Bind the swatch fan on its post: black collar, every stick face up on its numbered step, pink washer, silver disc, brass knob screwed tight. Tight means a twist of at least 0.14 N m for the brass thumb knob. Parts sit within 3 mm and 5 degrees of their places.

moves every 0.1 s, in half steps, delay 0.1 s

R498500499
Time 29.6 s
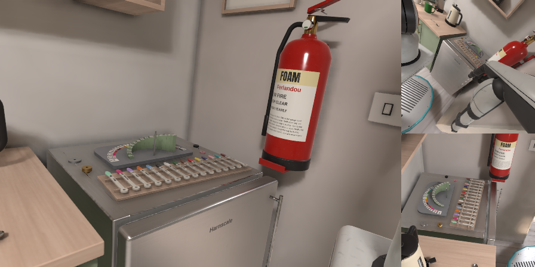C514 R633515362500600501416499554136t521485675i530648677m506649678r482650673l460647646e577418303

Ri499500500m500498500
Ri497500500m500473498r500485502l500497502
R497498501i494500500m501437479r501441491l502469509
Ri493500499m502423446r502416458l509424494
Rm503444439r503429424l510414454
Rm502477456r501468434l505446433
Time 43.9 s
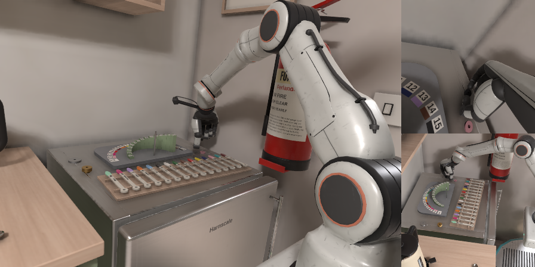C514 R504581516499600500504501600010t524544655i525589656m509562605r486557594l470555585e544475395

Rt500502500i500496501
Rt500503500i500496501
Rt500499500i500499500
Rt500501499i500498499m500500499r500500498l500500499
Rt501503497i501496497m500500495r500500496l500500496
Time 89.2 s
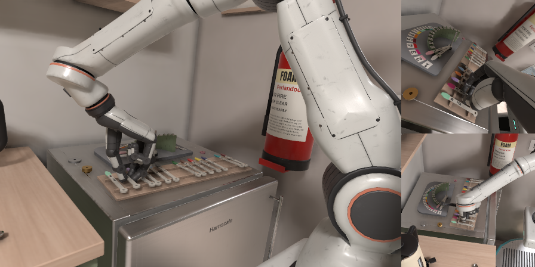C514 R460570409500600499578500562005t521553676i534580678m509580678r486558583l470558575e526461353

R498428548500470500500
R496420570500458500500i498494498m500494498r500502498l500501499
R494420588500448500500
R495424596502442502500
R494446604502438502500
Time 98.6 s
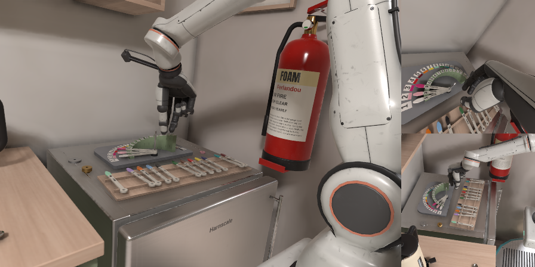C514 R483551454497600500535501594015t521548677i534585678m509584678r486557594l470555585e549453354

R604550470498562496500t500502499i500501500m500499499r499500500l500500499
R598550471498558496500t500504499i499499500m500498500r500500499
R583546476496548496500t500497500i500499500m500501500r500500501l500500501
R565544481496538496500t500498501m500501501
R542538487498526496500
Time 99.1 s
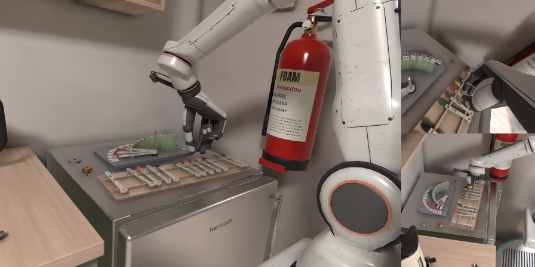C514 R506563448498600500575502567011t521551676i533584678m509583678r486557593l469555584e550453355

R521532492
R508522497498504498500
hold
R502500498
R502500498
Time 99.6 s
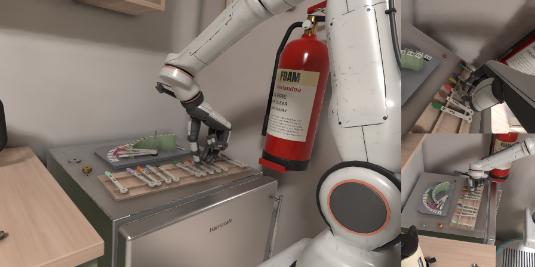C514 R509568447499600499578501562012t521550677i533584678m509584678r486557594l469555585e549454357

hold
hold
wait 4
R500508502
R499520506
R502524504
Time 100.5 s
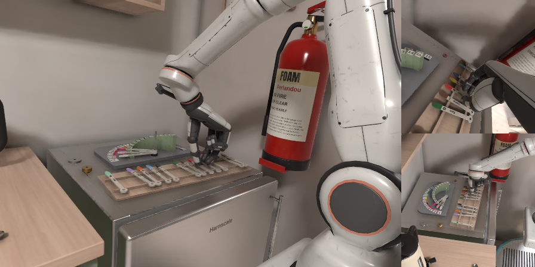C514 R508570447499600499578501562012t521550677i533584678m509584678r486557594l469555585e547454358

R502520502502502500500t500503500i500498501m500496500
R502510500t500506500i500496501m500494500
R502504498i500495500m500494500
Rt500501499i500493499m500499499
Rt500504498i500497498m499497498
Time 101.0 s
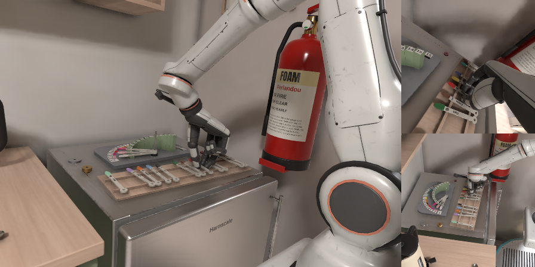C514 R508573448499600500579500562007t521552677i534580679m509580679r486557594l469555585e546455359

Rt500509497i499496498m499496497r500501497l501501497
Rt501515496i499496498m499493497r500500496l501501496
Rm500494498r500500496
Rr500500496l501501496
Ri499494498r500500496
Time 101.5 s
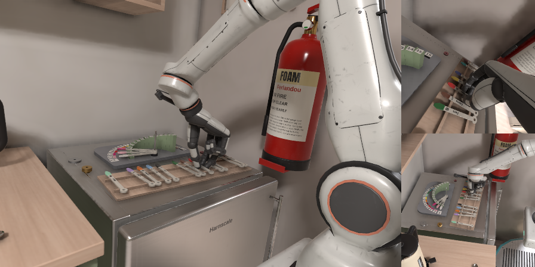C514 R508573448499600500579501562005t521553677i534580678m509579678r486557589l470557580e546455359

Rt501512496r500501496l501501497
R500498500r500501496l500501497
R500488500
R500474500500498500500i498494498r500501496l500501497
R492454503500494500500
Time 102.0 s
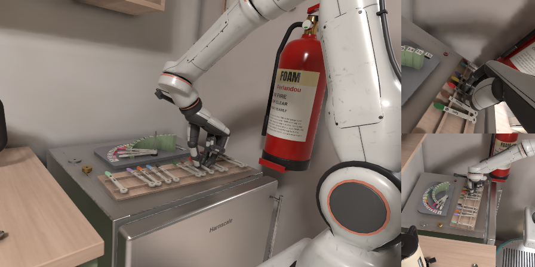C514 R508571448500600500578500562005t521553677i534580678m509580678r486558583l470558575e547454358

R477438507500488500500m499493497r499501497l500501497
R452422517500476500500
R433418522500466500500r499502498
R416420528500460500500
R408432531500454502500
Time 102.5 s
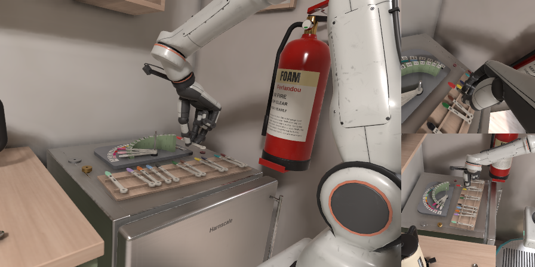C514 R494551452500600500561500579005t521553677i533580678m509579678r486560580l469559573e548454356

R393456536500446502500
R385480539500442502500
R385498537500444504500
R395502534502448504500
R412506530501456506500
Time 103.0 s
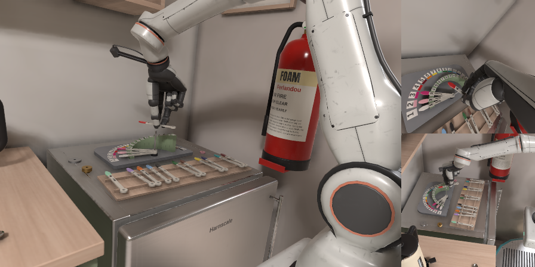C514 R464546462501600498514502599005t521553677i533580678m509579678r485560580l469559572e539458363

R437512521501468506500
R466520512503482506500
R492522503504494504500
R502516500
hold
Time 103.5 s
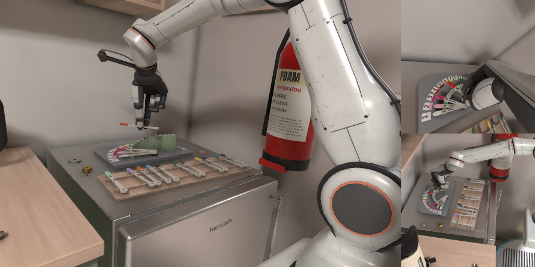C514 R454550465500600499499501600005t521553677i533580678m509579678r485560580l469559572e535461366

R502500500500500502500
hold
hold
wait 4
R502502498500498500500t501515495i499493498m500493496r500501499
R502504498500496500500m500492496
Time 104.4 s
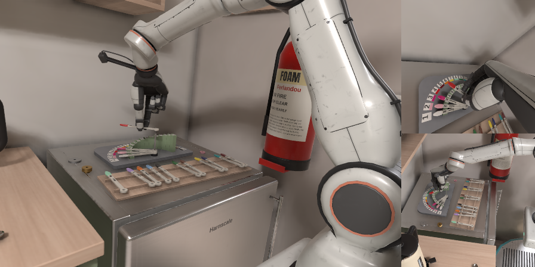C514 R454550465499600499499501600005t521553677i533580678m509579678r485560580l469559572e536460366

R502506498t501516495
R502504500500498502500
R502504500
R502502498
hold
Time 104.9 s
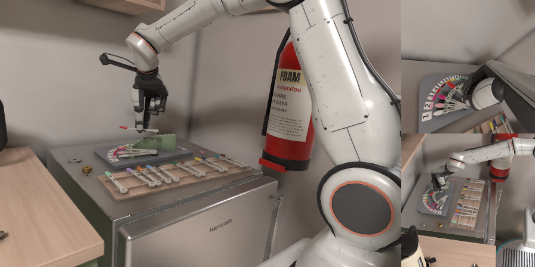C514 R454552465498600499496501600004t521553677i534580678m509579678r486561579l469559572e536460366

R500500500
hold
R502498498
R500498498
hold
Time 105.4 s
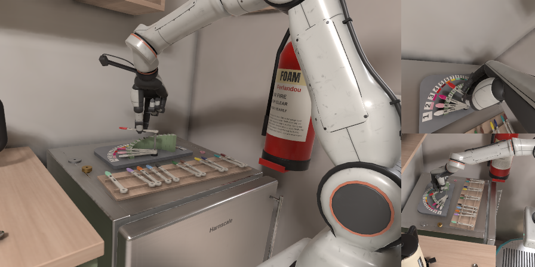C514 R454552465498600499496501600004t521553677i534580678m509579678r486561579l469559572e536461366

hold
hold
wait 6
R504500500
R504502500
R504504500
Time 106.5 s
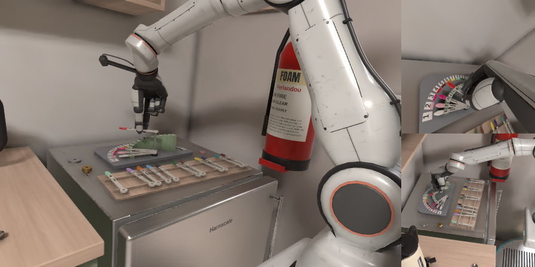C514 R454553465498600499496501600004t521553677i534580678m509579678r486561579l469559572e535461366

R504506498
R502510498
R502512498
R502512500
R502512500
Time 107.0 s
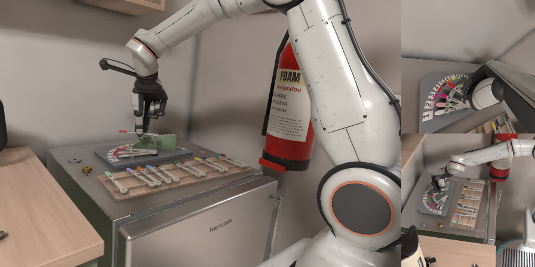C514 R454556465499600499496501600004t521553677i534580678m509579678r486561579l469559572e535461367

R502512500
R502512498
R502510498
R502512498
R502512500
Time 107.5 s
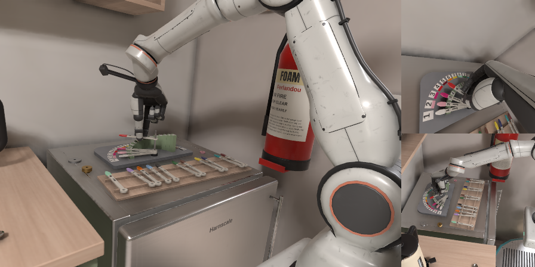C514 R454560465498600499497501600004t521553677i534580678m509579678r486561579l469559572e534462367

R502512500
R502512498
R502512498
R502512500
R502512500
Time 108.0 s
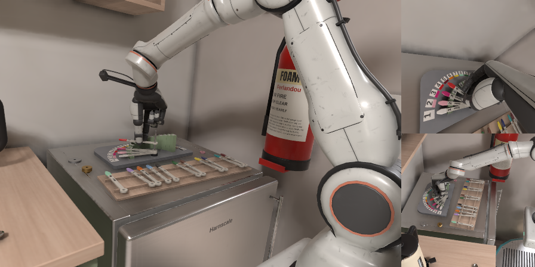C514 R454564465499600499496501600004t521553677i534580678m509579678r486561579l469559572e533462368

R502512498
R502510498
R502510498
R502506500
hold
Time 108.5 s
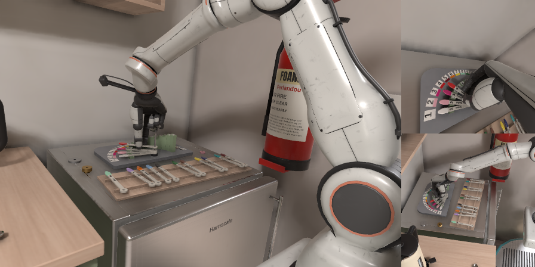C514 R454567465499600499496501600004t521553677i534580678m509579678r486561579l469559572e533463369

hold
hold
Rt501508498i499496499m500497499
Rt500499500i500499500m500499500
Ri500501500m500501500
Rt500499500i500502500m500502500
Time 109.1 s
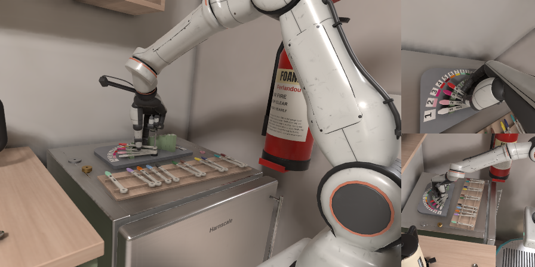C514 R454567465499600499497501600007t521551677i534580679m509579678r486561579l469559572e533463369

Rt500499500i500503500m500503500
Rt500498500i500504500m500503500
Rt500496500i500505500m500504500r500498505l501498504
Rt500497500i500505500l500498504
Rr500496506l501497508
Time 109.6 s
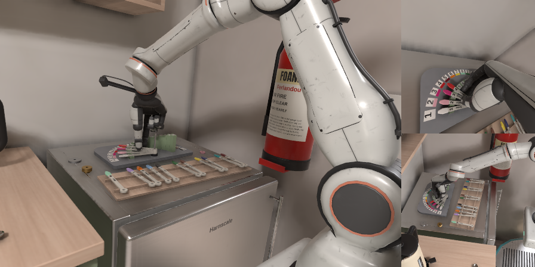C514 R454567465499600499497501600015t521548677i533584678m510585678r486559583l469558575e533463369

Rr500499507l500499505
Ri501503501l500500505
Rr500500506l500500502
Ri501504501m499500500r500500503l501500502
R500496500r500500503l501500502
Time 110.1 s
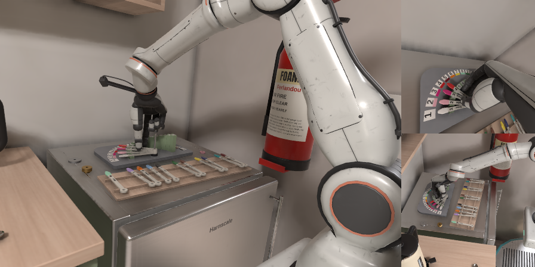C514 R454567465499600499497501600016t521547677i533585678m509585678r486557592l469556582e533463369

R500490500r500500502l501500502
R500478500
R502456498l500499501
R502430498i500499500
R518414500500504500500i500497500
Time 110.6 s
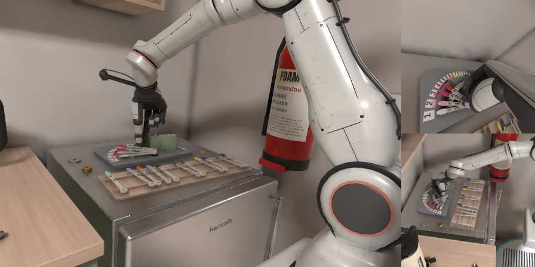C514 R454558465498600499497501600018t521547677i534588679m509585678r486557594l469556584e535461367

R544416503500512500500
R578440507500524500500l501500500
R612472509500534500500
R632502511498540498500
R638514512498540498500
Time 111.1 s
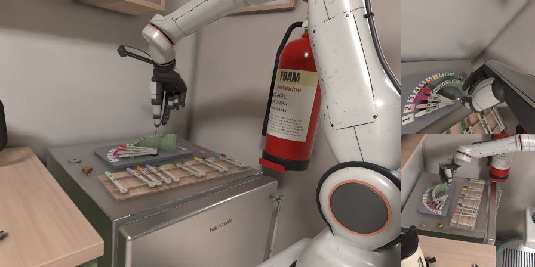C514 R477546467497600500520501598016t521547677i534585678m509585678r486557594l470556584e545456361

R634522510498540498500
R634530510500540496500
R632536509500540496500t500502500i500498500m500498500
R630540509500540496500
R628540509500540496500
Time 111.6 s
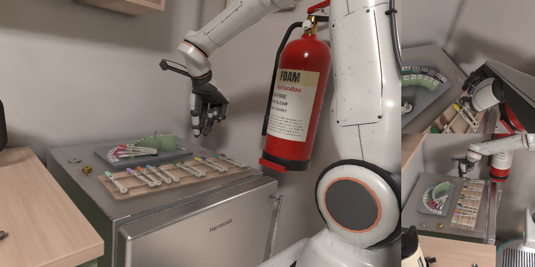C514 R511554470497600500554501584014t521549677i534584679m509584678r486557594l470556584e553453359

R626538509498538496500
R616540508498536496500
R596540505500530496500
R566536502500520496500
R532532502
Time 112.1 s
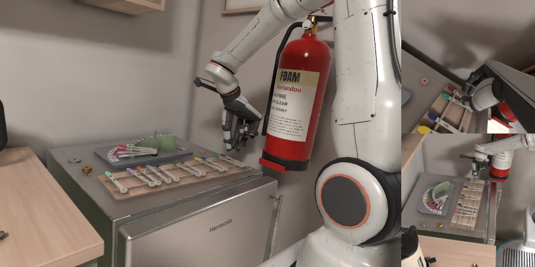C514 R538564473498600500575501566013t521549677i534583678m509583678r486557594l470556584e556454362

R512524499500504498500
R504514498
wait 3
Rl500500501
hold
hold
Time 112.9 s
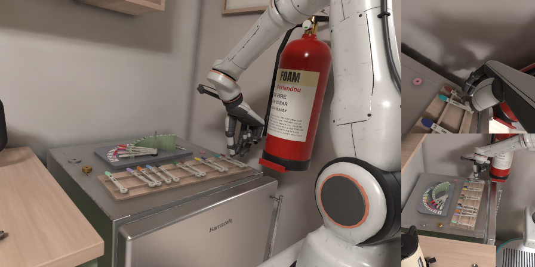C514 R539567473499600500577500564013t521549677i534583678m509583678r486557594l470556585e555455364

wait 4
R500498498l501499500
hold
Rl501500499
hold
Rl500501500
R500500498
R500508498
R500518498500502500500
R500520498
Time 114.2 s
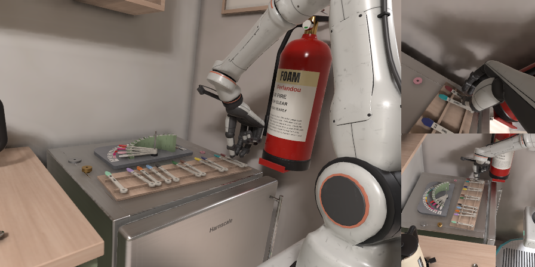C514 R539569472499600500577501564013t521549677i534583678m509583678r486557594l470556585e555455365

R500516498
R502508498
hold
R500500498
R498500498
